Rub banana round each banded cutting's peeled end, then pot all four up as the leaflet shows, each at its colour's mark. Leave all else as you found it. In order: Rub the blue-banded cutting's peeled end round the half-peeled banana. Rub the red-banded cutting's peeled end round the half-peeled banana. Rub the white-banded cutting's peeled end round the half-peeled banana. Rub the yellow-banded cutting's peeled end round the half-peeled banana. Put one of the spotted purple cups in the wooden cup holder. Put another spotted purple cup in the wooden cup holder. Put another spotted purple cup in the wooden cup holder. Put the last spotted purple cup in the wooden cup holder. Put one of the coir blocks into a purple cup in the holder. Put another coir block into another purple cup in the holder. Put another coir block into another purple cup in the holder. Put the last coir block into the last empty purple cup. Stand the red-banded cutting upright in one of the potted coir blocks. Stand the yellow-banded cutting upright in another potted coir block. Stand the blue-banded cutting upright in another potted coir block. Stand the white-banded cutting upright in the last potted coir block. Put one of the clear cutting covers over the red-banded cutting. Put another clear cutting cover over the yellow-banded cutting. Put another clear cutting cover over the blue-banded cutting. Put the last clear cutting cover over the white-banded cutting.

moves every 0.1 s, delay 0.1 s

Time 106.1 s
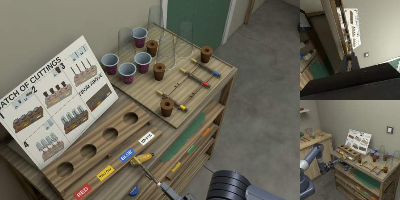C552 R509780376429478567495407464012e549709338

R501501499540513463500
R501501500540512462500
R501501500537511465500
R502500500523507479500
hold
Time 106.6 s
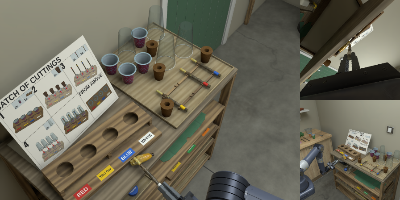C552 R509781376429478567439472426012e549710338

R501499500501500499500
hold
hold
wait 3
R501503500
R500506501
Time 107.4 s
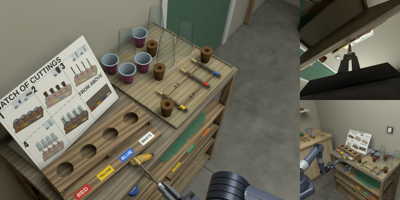C552 R509782376429478567438476426012e549711338

R500504501
R501501500
R501500500
R501500500
hold
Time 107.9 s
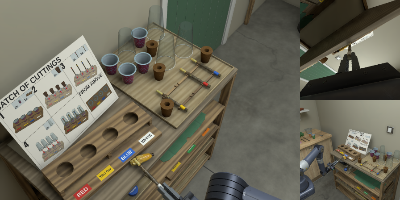C552 R509783376429477567438476426012e548712338

hold
R501499500485496514500
R501499500470491528500
R501499500464489534500
R502499501463489535500
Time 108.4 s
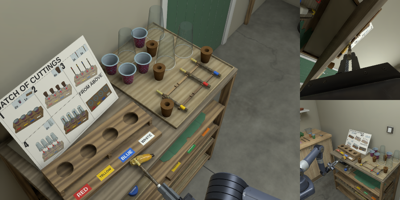C552 R509783376429477567461433436012e548712338

R502498500463489535500
R502498500463489535500
R501499501464489534500
R501499501466489532500
R501499500479493520500
